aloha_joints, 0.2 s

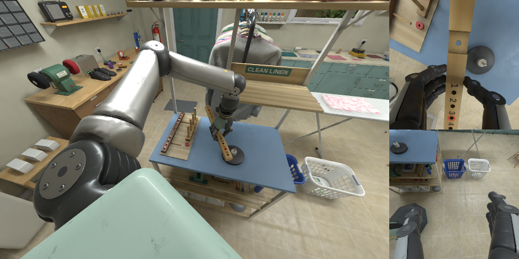R joints 71 134 -85 118 -38 31 146, 308 -574 1181, 63 27 -73, 49 -86 11, 126, tips 0 -75 145, 23 74 147, 0 74 147, -23 74 147. L joints 108 39 -121 96 -72 9 -73, 558 270 1078, 2 7 -100, 79 -61 -3, 28, tips 0 25 144, 23 -21 146, 0 -21 146, -23 -21 146. Torso joints 885. Base. Head 42 46. Camera 113 52 1614, 52 47 -72, 67 -74 0
[1.890, 0.675, -2.104, 1.673, -1.263, 0.162, -1.271, 0.22, 0.000, 0.025, 0.144, 0.023, -0.021, 0.146, 0.000, -0.021, 0.146, -0.023, -0.021, 0.146, 1.243, 2.347, -1.483, 2.059, -0.656, 0.536, 2.551, 1.00, 0.000, -0.075, 0.145, 0.023, 0.074, 0.147, 0.000, 0.074, 0.147, -0.023, 0.074, 0.147, 0.885, 0.000, 0.000, 0.000, 0.733, 0.799]

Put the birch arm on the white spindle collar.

[1.816, 0.545, -2.073, 1.566, -1.251, 0.156, -1.164, 0.10, 0.000, -0.004, 0.131, 0.023, -0.005, 0.141, 0.000, -0.003, 0.140, -0.023, -0.005, 0.141, 1.243, 2.348, -1.483, 2.059, -0.656, 0.537, 2.550, 1.00, 0.000, -0.075, 0.145, 0.023, 0.074, 0.147, 0.000, 0.074, 0.147, -0.023, 0.074, 0.147, 0.886, 0.000, 0.000, 0.000, 0.732, 0.800]
